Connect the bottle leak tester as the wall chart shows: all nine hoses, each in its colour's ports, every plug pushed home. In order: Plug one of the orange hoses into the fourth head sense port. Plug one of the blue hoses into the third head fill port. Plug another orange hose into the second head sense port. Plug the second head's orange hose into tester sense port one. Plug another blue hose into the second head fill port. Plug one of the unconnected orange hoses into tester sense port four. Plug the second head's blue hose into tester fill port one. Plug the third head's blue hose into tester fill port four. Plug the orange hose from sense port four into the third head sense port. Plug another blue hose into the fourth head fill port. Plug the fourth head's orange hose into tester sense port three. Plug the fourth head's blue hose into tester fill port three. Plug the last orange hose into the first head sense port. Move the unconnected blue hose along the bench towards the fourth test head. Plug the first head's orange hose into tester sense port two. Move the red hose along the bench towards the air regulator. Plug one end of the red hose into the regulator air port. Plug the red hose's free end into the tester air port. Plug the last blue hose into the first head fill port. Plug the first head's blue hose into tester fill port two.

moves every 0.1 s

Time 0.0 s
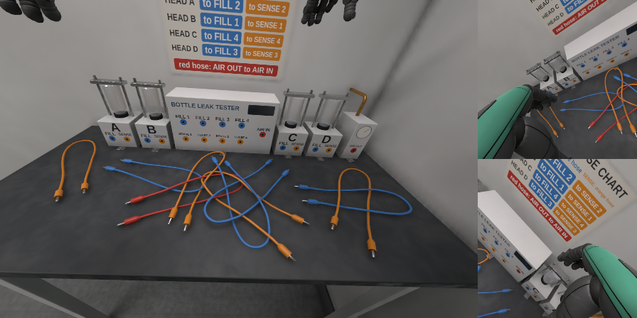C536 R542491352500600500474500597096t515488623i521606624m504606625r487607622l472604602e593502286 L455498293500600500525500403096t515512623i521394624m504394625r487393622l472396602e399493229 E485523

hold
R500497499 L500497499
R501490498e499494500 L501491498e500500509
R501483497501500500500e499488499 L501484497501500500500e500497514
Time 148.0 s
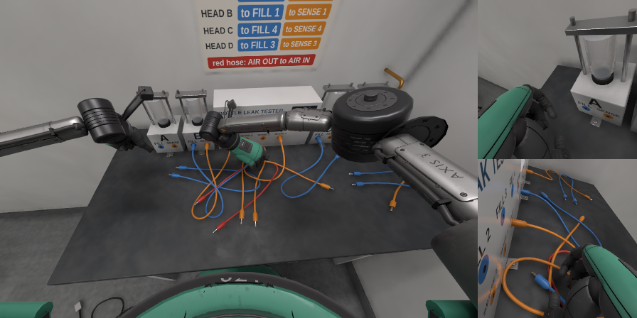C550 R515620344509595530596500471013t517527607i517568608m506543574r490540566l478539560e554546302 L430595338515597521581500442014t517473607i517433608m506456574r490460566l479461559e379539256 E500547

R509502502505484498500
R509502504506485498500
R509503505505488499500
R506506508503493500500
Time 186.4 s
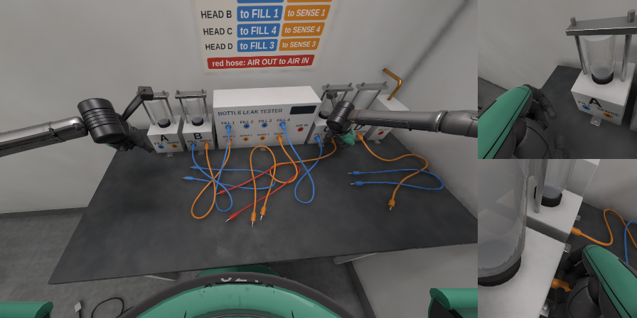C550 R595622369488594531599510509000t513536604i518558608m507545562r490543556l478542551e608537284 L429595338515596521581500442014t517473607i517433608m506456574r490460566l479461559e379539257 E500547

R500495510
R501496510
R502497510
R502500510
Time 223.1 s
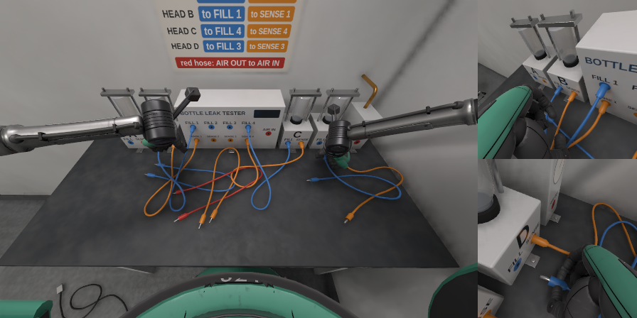C550 R582623346479591537597523499000t518537605i519559607m506545563r490543556l478542551e607517281 L455595338514597521582500443014t517473607i517433608m506456574r490460566l479461559e392541277 E500547

hold
hold
hold
hold
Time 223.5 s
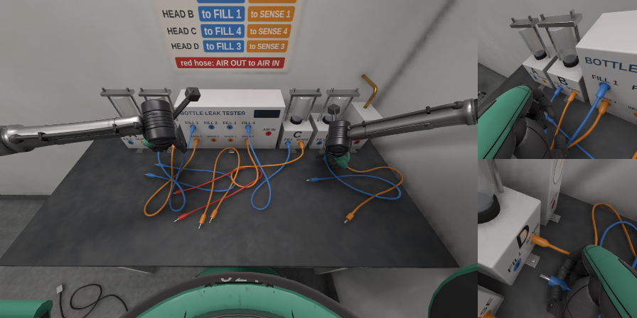C550 R582623346479591537597523499000t518537605i519559607m506545563r490543556l478542551e607517281 L455595338514597521582500443014t517473607i517433608m506456574r490460566l479461559e392541277 E500547

hold
hold
hold
hold
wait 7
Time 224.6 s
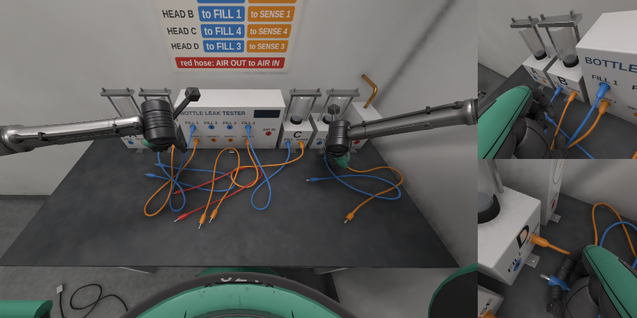C550 R582623346479591537597523499000t519537605i519559607m506545563r490543556l478542551e607517281 L455595338514597521582500443014t517473607i517433608m506456574r490460566l479461559e392541277 E500547

hold
hold
hold
hold
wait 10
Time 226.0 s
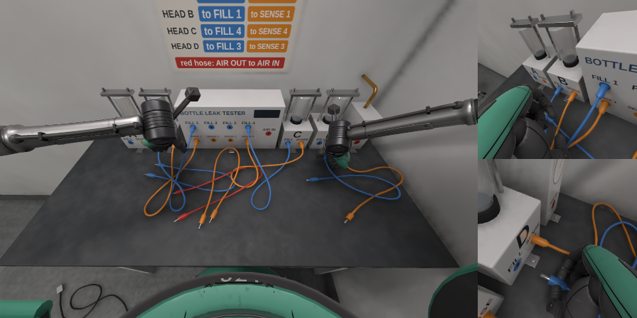C550 R582623346479591537597523499000t519537605i519559607m506545563r490543556l478542551e607517281 L455595338514597521582500443014t517473607i517433608m506456574r490460566l479461559e392541277 E500547

Rt502520488
hold
hold
hold
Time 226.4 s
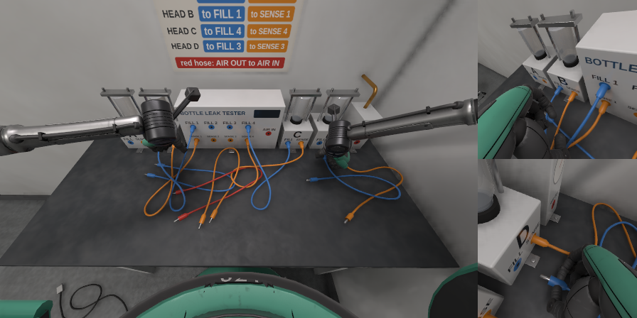C550 R582623346479591537597523499000t518537605i519559607m506545563r490543556l478542551e607517281 L455595338514597521582500443014t517473607i517433608m506456574r490460566l479461559e392541277 E500547

hold
hold
hold
hold
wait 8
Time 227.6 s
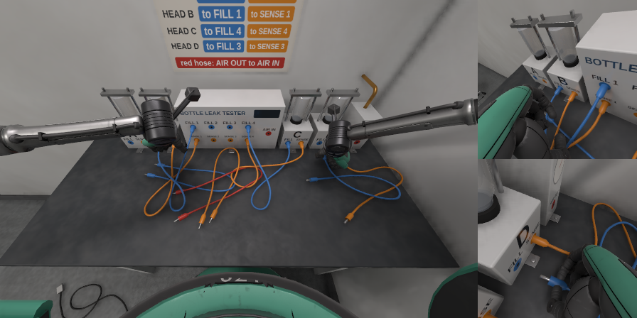C550 R582623346479591537597523499000t518537605i519559607m506545563r490543556l478542551e607517281 L455595338514597521582500443014t517473607i517433608m506456574r490460566l479461559e392541277 E500547

hold
hold
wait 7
R500498506499500500500
R501498513497500500500
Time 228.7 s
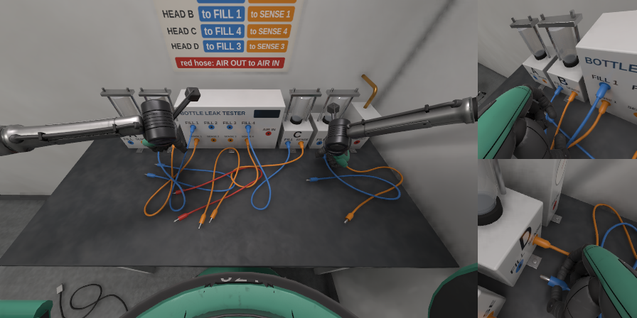C550 R582622348479591536597523499000t518537605i519559607m506545563r490543556l478542551e607517282 L455595338514597521582500443014t517473607i517433608m506456574r490460566l479461559e392541277 E500547

R501498515496500500500
R500498514497500500500
R500498512
R500499510
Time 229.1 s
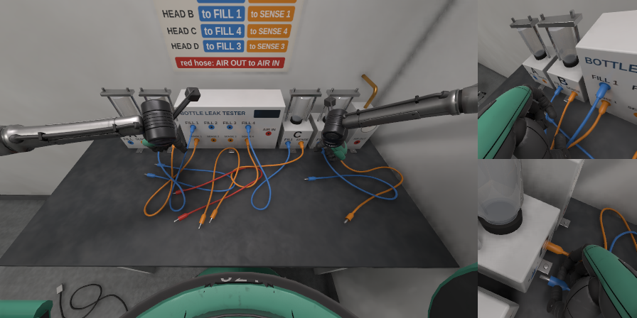C550 R583622354479592532597523498000t518537605i519559607m506545563r490543556l478542551e604518285 L455595337514597521582500443014t517473607i517433608m506456574r490460566l479461559e392541277 E500547

R500499508
R500499507
R500499506
R500500505
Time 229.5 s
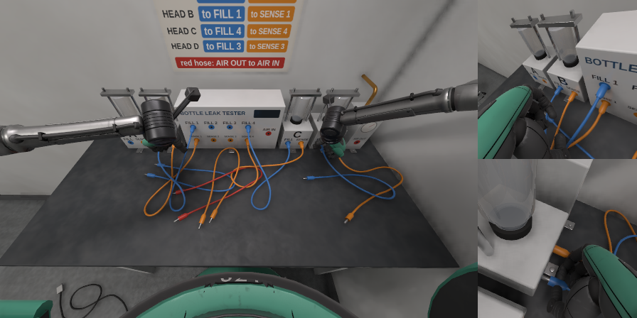C550 R583622357479592532597523498000t518537605i519559607m506545563r490543556l478542551e602519286 L455595338514597521582500443014t517473607i517433608m506456574r490460566l479461559e392541277 E500547

R500500503
hold
hold
R500499503
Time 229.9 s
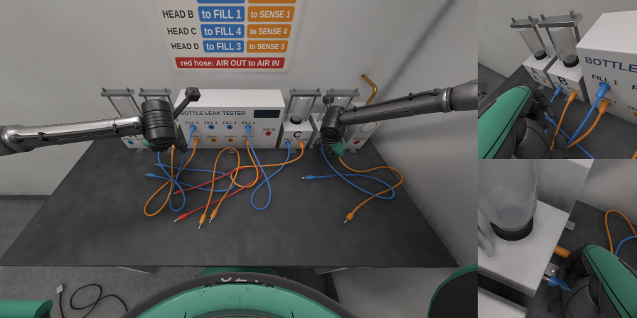C550 R583622357479592532597523498000t518537605i518559607m506545563r490543556l478542551e602519286 L455595338514597521582500443014t517473607i517433608m506456574r490460566l479461559e392541277 E500547

R499499505
R499499507
R498498508
R498499508
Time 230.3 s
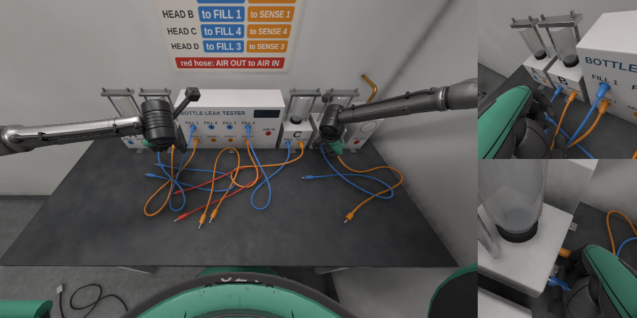C550 R583622359479592532597522498000t517537605i518559607m506545563r490543556l478542551e601519287 L455595338514597521582500443014t517473607i517433608m506456574r490460566l479461559e392541277 E500547

R498499509
R498498509
R497498510
R497499510
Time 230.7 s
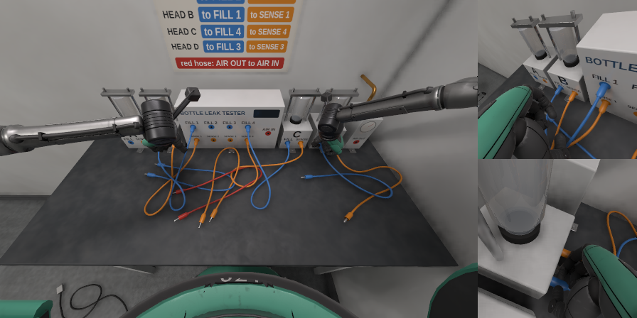C550 R583622361480592532597522497000t517537605i518559607m506545563r490543556l478542551e600520289 L455595338514597522582501443014t517473607i517433608m506456574r490460566l479461559e392541277 E500547

Re493497504
hold
R498498506
R499499503
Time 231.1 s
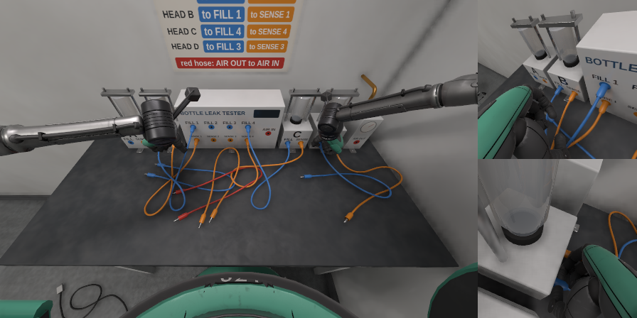C550 R583622361480592532597522497000t517537605i518559607m506545563r490543556l478542551e599519289 L455595338514597521582501443014t517473607i517433608m506456574r490460566l479461559e392541277 E500547

R499499500
R499499497
R499499496t503520487
R499499496
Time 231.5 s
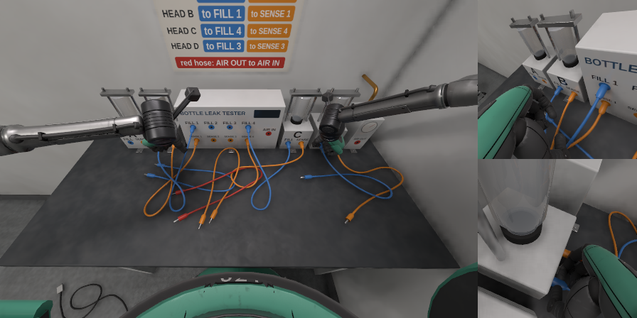C550 R583622359479592532597522498000t518537605i518559607m506545563r490543556l478542551e600518287 L455596337514597521582500443014t517473607i517433608m506456574r490460566l479461559e392541276 E500547

hold
hold
R499499498t501511494i502488494
R500499499t499500500i500499500
R500500499t500499500i500501500
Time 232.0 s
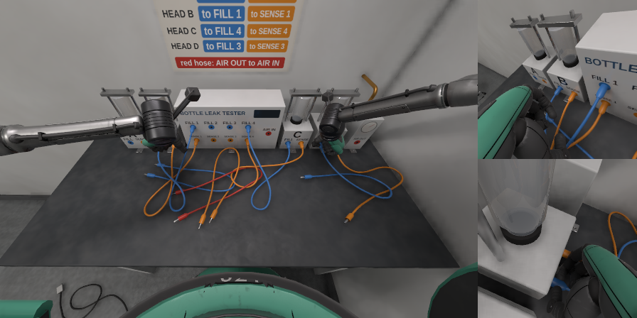C550 R583622359479592532597523498001t518536606i518559608m506545563r490543556l478542551e600518287 L455595337514597521582500443014t517473607i517433608m506456574r490460566l479461559e392541276 E500547

R499499498t500499499i500501499
R500493492t500498499i500501499
R501486485500499500500t500497500i500502499
R501480477501492498500t500493503i500506500m500499504r500498503l501498502
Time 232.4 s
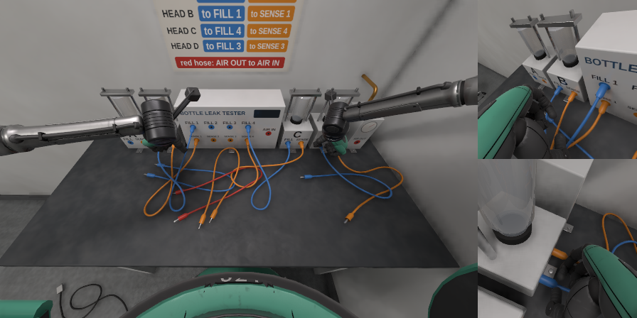C550 R583618355479592532598522500006t518533605i518563607m506545563r490543556l478542551e602516285 L455596337514597521582500443014t517473607i517433608m506456574r490460566l479461559e392541276 E500547

R501479470500484495500t499494502i499505500m500499506r500497504l501498503
R501477466501476493500m500500506r500498507l501498506
R502477465501470492500t500498499m500500506
R502477467502468492500m500499505r500500504
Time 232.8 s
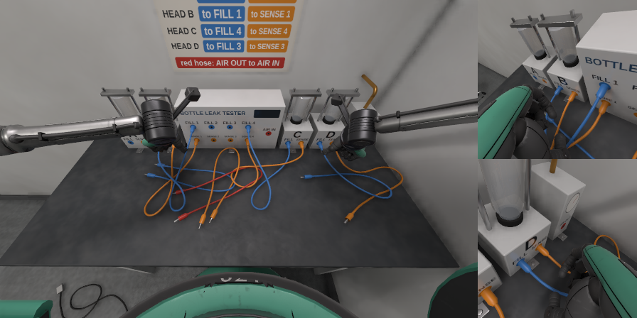C550 R583609342478594526594513531013t517528607i517567607m506544570r490540563l479539557e613508271 L455596338515597521582500443014t517473607i517433608m506456574r490460566l479461559e392541277 E500547

R501478470503469492500l500500502
R501479474503472493500m500500502r500500502l500500502
R501480477503476495500e518500454
R500483479503482497500e511495460
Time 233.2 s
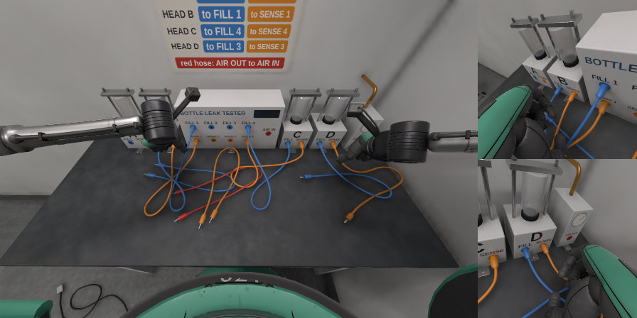C550 R583599330477595521571502570013t518527606i517567607m506544574r490540566l479539559e623507250 L455596338515597521582500443014t517473607i517433608m506456574r490460566l479461559e392541277 E500547

R500487481502488498500e503491471
R500493488e500493484
R500498496500499499500
hold
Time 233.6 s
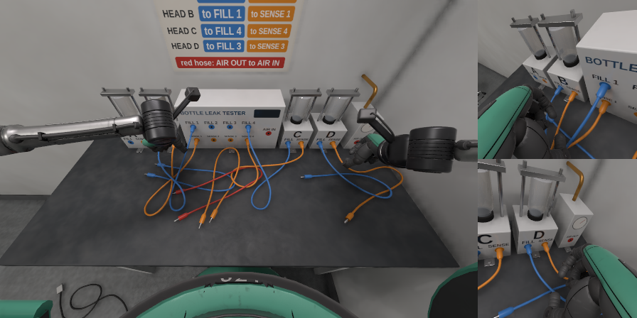C550 R583597325477595521566500575013t518527606i517567607m506544574r490540566l479539559e624505242 L455595337515597521582500443014t517473607i517433608m506456574r490460566l479461559e392541277 E500547

hold
hold
hold
B499502500
B496508498
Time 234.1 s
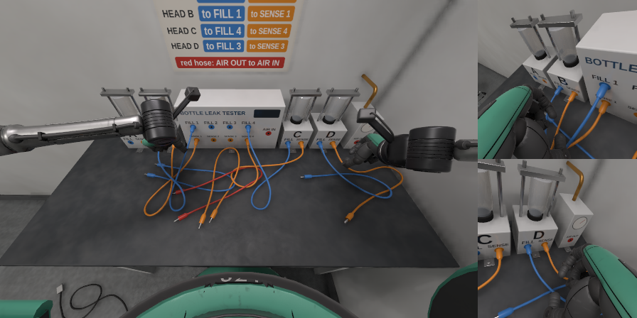C550 R583597326477595521566500575013t518527606i517567607m506544574r490540566l479539559e624505242 L455595337514597521582500443014t517473607i517433608m506456574r490460566l479461559e391541277 E500547

B492516496
B487525493
B484532491
B481537489
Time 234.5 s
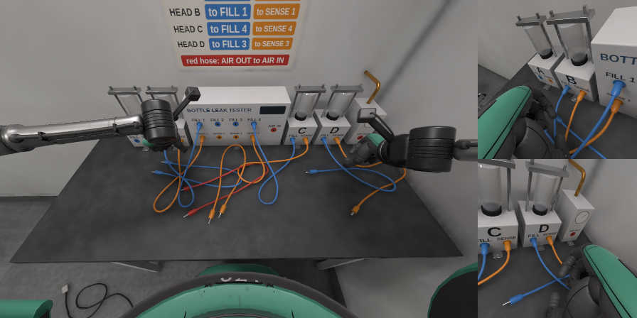C550 R583597325476595521566500575013t518527606i517567607m506544574r490540566l479539559e623505242 L455595337514597521582501443014t517473607i517433608m506456574r490460566l479461559e391541276 E500547

B480541488
B479543488
B479543488
B479540488
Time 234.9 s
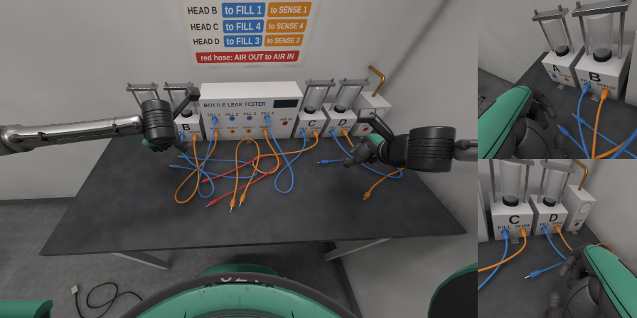C550 R583597326477595521566500575013t518527606i517567607m506544574r490540566l479539559e622505240 L455595337514597521582500443014t517473607i517433608m506456574r490460566l479461559e390541276 E500547

B481536489
B485531491
B488524493
B492515496
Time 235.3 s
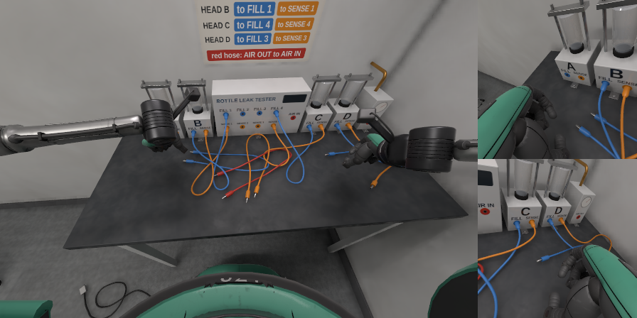C550 R583596326477595521566499575013t518527606i517567607m506544574r490540566l479539559e625505243 L455595338515597522582500443014t517473607i517433608m506456574r490460566l479461559e393541277 E500547

hold
hold
hold
hold
